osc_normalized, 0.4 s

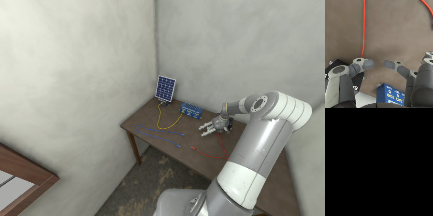R 598 -260 1032, 9 0 -100, -10 99 -1, 23, tips 0 -24 158, 30 123 159, 0 22 160, -30 124 157. Base. Camera 25 159 1771, 76 3 -65, 3 -100 0

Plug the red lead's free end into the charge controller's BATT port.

[-0.345, 0.422, -0.042, -0.034, 0.070, 0.752, 0.70, 0.000, 0.000, 0.000, 0.000, 0.000, 0.000, 0.000, 0.000, 0.000, 0.000, 0.000, 0.000, 0.000, 0.000, 0.000]
